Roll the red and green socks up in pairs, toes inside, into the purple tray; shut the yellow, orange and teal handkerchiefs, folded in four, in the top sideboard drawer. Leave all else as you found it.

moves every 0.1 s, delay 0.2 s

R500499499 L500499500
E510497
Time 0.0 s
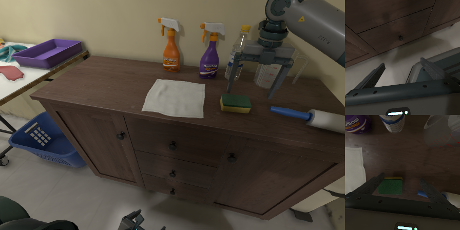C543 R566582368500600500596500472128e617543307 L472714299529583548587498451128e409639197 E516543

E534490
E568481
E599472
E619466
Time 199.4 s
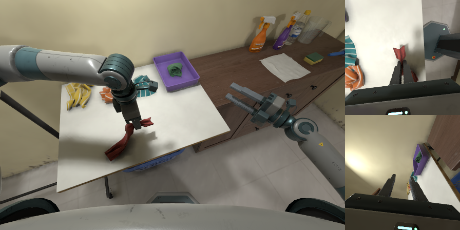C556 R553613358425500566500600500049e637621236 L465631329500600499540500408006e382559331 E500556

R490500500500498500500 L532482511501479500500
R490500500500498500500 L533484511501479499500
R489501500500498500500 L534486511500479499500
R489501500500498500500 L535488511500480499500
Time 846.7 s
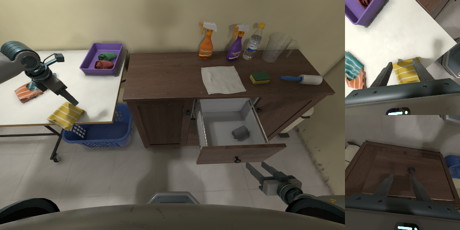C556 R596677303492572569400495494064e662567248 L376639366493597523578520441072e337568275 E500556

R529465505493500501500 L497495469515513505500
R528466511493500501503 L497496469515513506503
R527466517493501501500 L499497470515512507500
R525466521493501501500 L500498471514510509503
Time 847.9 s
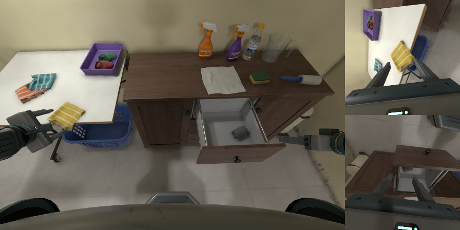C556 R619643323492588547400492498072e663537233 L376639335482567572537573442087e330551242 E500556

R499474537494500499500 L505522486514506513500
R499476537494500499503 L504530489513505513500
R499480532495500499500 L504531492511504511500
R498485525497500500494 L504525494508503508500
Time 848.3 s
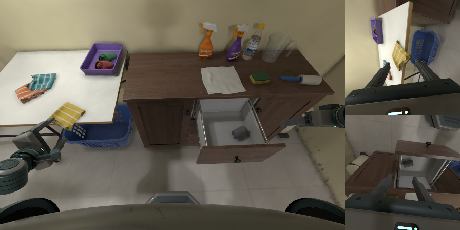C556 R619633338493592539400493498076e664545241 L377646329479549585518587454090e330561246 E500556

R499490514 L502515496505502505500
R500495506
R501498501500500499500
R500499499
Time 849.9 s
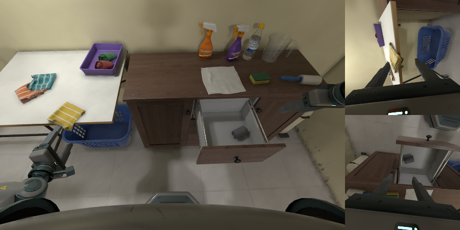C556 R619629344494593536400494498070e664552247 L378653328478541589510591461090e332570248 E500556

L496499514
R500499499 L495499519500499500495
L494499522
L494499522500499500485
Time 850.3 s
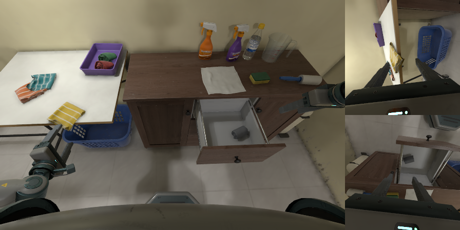C556 R619629344494593536400494499070e664552247 L377653331477541588510591460093e332571249 E500556

L494499522
L495498522500500499493
L495499518e501499508
L496499514
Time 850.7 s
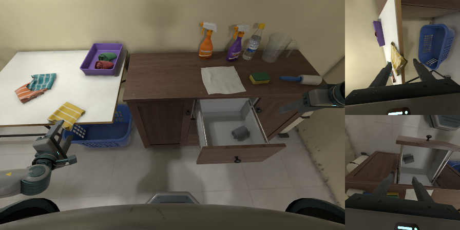C556 R619629344494593536400494498070e664551247 L375653339476541588510591461069e332571251 E500556

hold
L499499503
hold
hold
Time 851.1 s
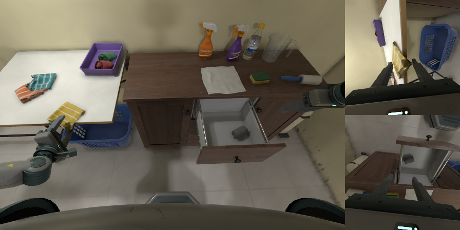C556 R619629344494593536400494498070e664551247 L374653344477541588511591460069e332571253 E500556

L500499500500500501482
L500500500501500501465
hold
hold
hold
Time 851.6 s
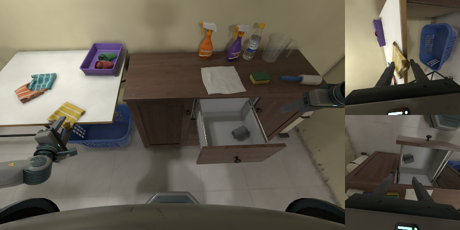C556 R619629344494593536400494498070e664551247 L374653344477540588510591461034e333571253 E500556

hold
L500499499500500500484
hold
hold
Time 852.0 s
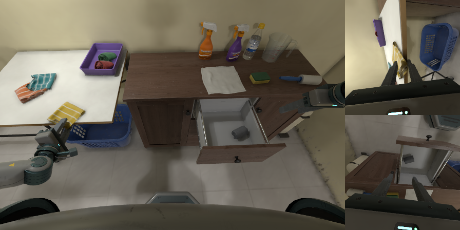C556 R619629344494593536400494498070e664551247 L374653344477540589510592461018e333571253 E500556

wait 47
L500499499500500500491
L500499499500500500491
L500499499500500500495
L500499499500500500495
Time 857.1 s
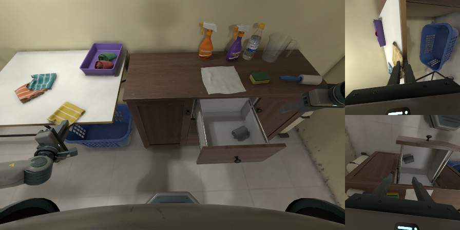C556 R619629344494593536400494498070e664551247 L374653344477540589510592461009e333571253 E500556

L500501499
hold
hold
L500501498499500500490
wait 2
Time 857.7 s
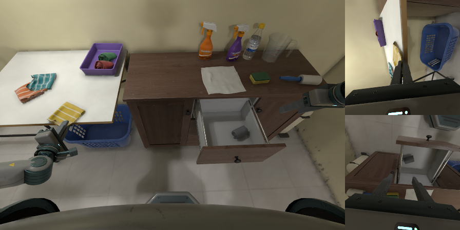C556 R619629344494593536400494498070e664551247 L374653344477540589510592462004e333571253 E500556

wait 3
L500496499498500499500
L500489499495500498500
L499480501491501497500
L498473504488502496500
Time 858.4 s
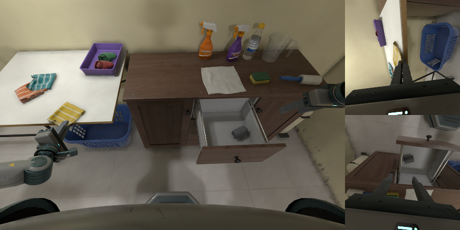C556 R619629344494593536400494498070e664551247 L374651344477542588510591459003e332570253 E500556

L497471507485502496500
L497471510484502496500
L497472513484503496500
L497473515484503496500
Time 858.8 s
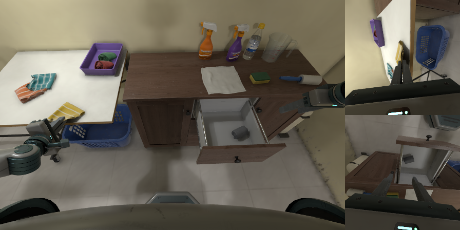C556 R619629344494593536400494498070e664551247 L373643346480555581513584447003e330559248 E500556

L496474516483503495500
L496474516483503496500
L497474517483504496500
L498474517483505497500
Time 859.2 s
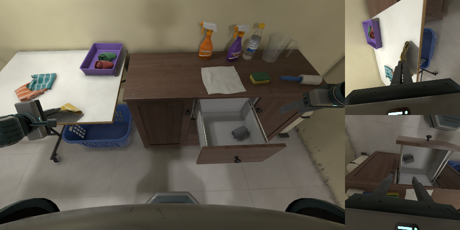C556 R619629344494593536400494499070e664551247 L371634352485571569514571431003e330553247 E500556

L498475517483505497500
L497475517483505497500
L498475517482505497500
L498475517482505497500
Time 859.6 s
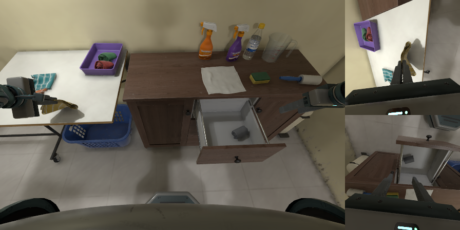C556 R619629344494593536400494499070e664551247 L370626358491584554513555417003e331555253 E500556

L500477517482507498500
L501478517482508499500
L504480516482511499500
L506482515484513500500e517503550
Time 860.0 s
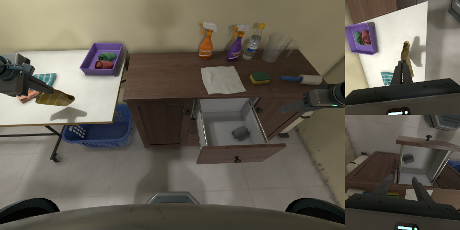C556 R619629344494593536400494498070e664551246 L369617365497594535508535407003e334558267 E500556

L507486512487512500500e515501540
L506489508491510501500e513499532
L504493504494506501500e508498519
Le505501511
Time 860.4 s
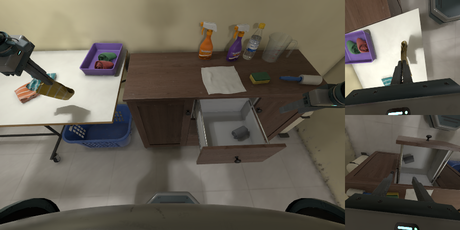C556 R619629344494593536400494498070e664551246 L371612370502599517494517402003e339559281 E500556

hold
hold
hold
hold
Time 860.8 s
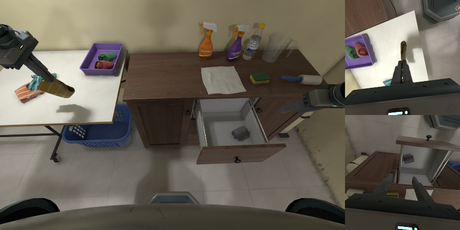C556 R619629344494593536400494498070e664551246 L372611371501599513490513401003e340559284 E500556

hold
hold
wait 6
B502496500
B505487500
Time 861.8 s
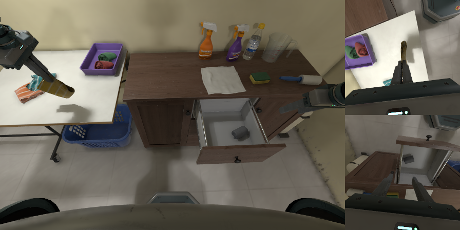C556 R619629344494593536400494498070e664551246 L372611371501599513490513401003e340559284 E500556

B510475500
L505498500500500500500 B515464500
B518455500
B521448500
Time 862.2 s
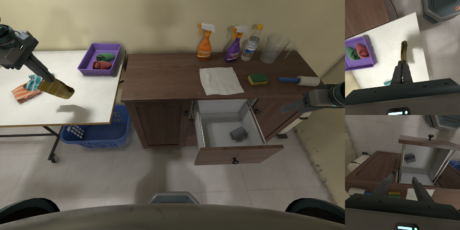C556 R620629344494593536400494499070e668551248 L373611371502599513490514401003e344559286 E500556

B523444500
B524442500
B523443500
B522446500
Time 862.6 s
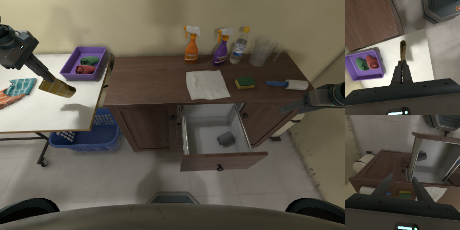C556 R619629344494593536400494499070e667551248 L372611371502599513490513401003e343559285 E500556

B519452500
B516460500
B512470499
B508481499
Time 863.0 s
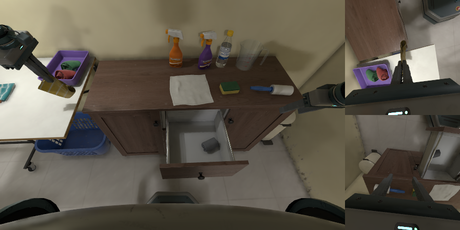C556 R618630344493593536400493498070e665551246 L372611370501599513490513401003e340559284 E500556

B503492500
hold
hold
hold
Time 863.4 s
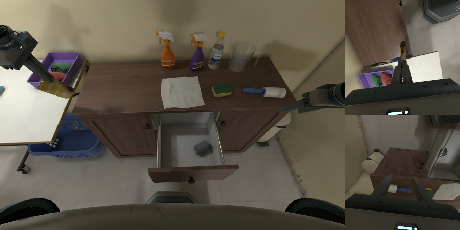C556 R618630343493593536400494498070e663551246 L371611370502599513490513401003e338559283 E500556

hold
hold
hold
hold
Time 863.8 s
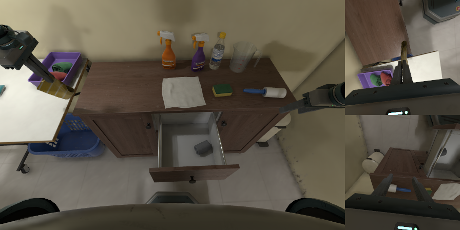C556 R619629344494593536400494499070e664551246 L372611371502599513490513401003e340559284 E500556

hold
hold
hold
hold
